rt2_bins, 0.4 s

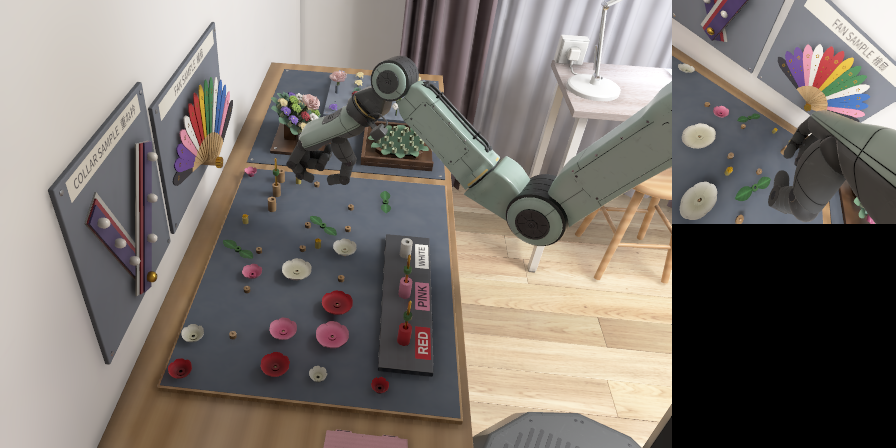R 700 27 123, 0 2 -100, 94 34 0, 12, tips 22 34 129, 23 78 130, 8 52 89, -13 48 80. Base. Camera 205 868 809, 37 -68 -63, -86 -50 4

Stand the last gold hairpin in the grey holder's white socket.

0 196 101 129 126 130 111 229 128 128 128 128 128 128 128 128 128 128 128 128 128 128 128
